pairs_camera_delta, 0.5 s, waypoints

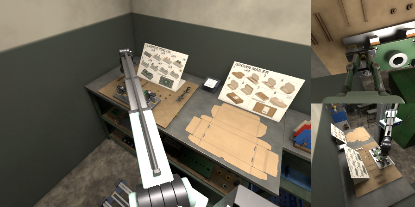R -209 -178 1137, 0 72 69, 70 50 -52, 25. Base. Camera 792, 0 -72 -70

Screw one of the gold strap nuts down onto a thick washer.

position x=+0 y=+0 z=-1 rotation rx=+0.0 ry=-11.9 rz=-11.6 grip=-14 | base forward=+1 left=+0 turn_left=+0.0
